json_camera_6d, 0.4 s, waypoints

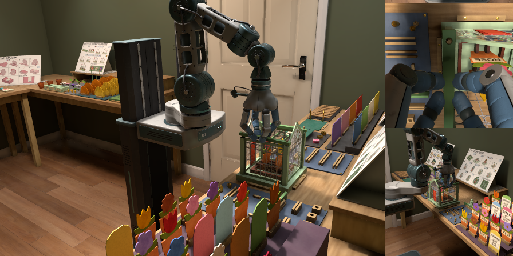R 224 26 1070, 5 95 32, 99 -10 12, 18, tips 0 -19 155, 18 0 156, 0 18 157, -19 0 157. Base. Camera 552, -4 -95 -32
{"arm": {"position": [0.224, 0.026, 1.070], "rotation": [-0.148, -0.308, 0.940, 0.988, -0.097, 0.124], "gripper": 0.018, "thumb": [0.000, -0.019, 0.155], "index": [0.018, 0.000, 0.156], "middle": [0.000, 0.018, 0.157], "ring": [-0.019, 0.000, 0.157]}, "base": [0.000, 0.000, 0.000]}

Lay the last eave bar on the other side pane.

{"arm": {"position": [0.224, 0.030, 1.072], "rotation": [-0.149, -0.307, 0.940, 0.987, -0.098, 0.124], "gripper": 0.003, "thumb": [0.000, -0.008, 0.150], "index": [0.000, 0.000, 0.146], "middle": [-0.001, -0.002, 0.146], "ring": [0.002, 0.000, 0.145]}, "base": [0.000, 0.000, 0.000]}
